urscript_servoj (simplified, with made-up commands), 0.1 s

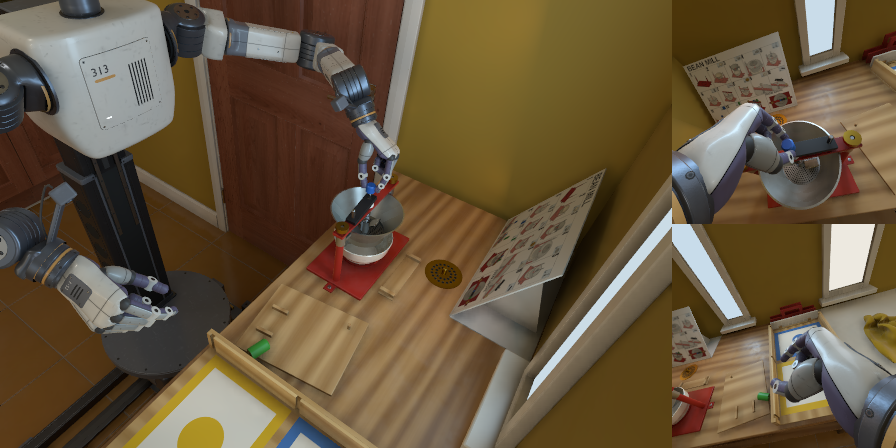R joints 55 84 -58 122 58 -34 95, 547 -282 1116, 32 69 -65, 91 -42 0, 18, tips 15 24 124, 15 70 125, 6 43 74, -10 40 66, -22 39 60. L joints 69 54 -64 102 59 -65 63, 630 222 1070, 6 -33 -94, -99 -16 -1, 8, tips 15 -31 124, 16 -62 126, 7 -45 62, -10 -43 56, -22 -42 51. Torso joints 759. Base. Camera 960 -500 1686, -36 63 -69, 83 55 8
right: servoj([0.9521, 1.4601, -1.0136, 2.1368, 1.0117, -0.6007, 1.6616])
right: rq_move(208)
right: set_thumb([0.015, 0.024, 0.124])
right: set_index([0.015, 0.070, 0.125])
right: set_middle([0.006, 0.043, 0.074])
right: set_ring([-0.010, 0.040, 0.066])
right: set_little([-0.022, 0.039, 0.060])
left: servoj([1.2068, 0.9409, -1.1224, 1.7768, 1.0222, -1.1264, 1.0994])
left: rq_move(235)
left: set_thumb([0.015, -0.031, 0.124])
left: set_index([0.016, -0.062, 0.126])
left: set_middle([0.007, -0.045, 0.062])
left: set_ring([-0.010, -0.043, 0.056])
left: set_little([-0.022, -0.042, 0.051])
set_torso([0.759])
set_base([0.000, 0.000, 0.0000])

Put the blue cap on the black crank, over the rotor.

right: rq_move(207)
right: set_index([0.015, 0.069, 0.125])
right: set_little([-0.021, 0.039, 0.059])
left: servoj([1.2093, 0.9316, -1.1282, 1.7749, 1.0098, -1.1356, 1.1025])
left: rq_move(255)
left: set_thumb([0.016, -0.043, 0.121])
left: set_index([0.017, -0.050, 0.122])
left: set_ring([-0.010, -0.043, 0.055])
set_base([0.000, 0.000, 0.0001])
